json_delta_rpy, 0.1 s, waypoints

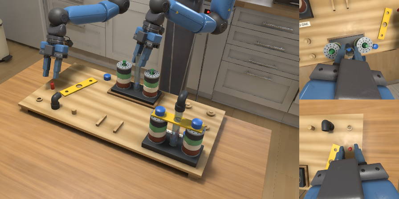R 559 -313 101, 46 8 -88, 17 -98 0, 32. L 417 -2 186, 37 -13 -92, -34 -94 -1, 27. Base. Camera 1306 383 741, -75 -27 -60, -40 91 8

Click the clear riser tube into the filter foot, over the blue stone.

{"right": {"position": {"x": 3.4, "y": -0.6, "z": -1.5}, "rotation": {"roll": -0.1, "pitch": 0.3, "yaw": 0.3}}, "left": {"position": {"x": 0.4, "y": 1.3, "z": -1.2}, "rotation": {"roll": 0.7, "pitch": 1.7, "yaw": -0.1}, "grip": 0.18}, "base": {"forward": 0.1, "left": -0.3, "turn_left": 0.0}}
